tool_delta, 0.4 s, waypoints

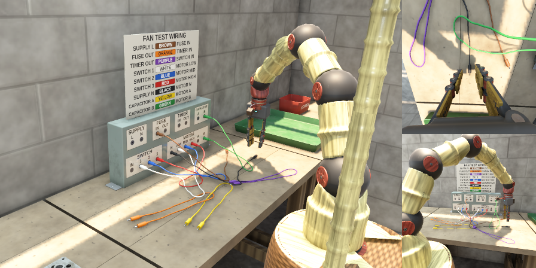R 267 596 1544, 3 100 5, -86 0 51, 34. Base. Camera 681, 1 35 94, 100 -4 0

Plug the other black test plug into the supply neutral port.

R502504566501500504492 B500500500
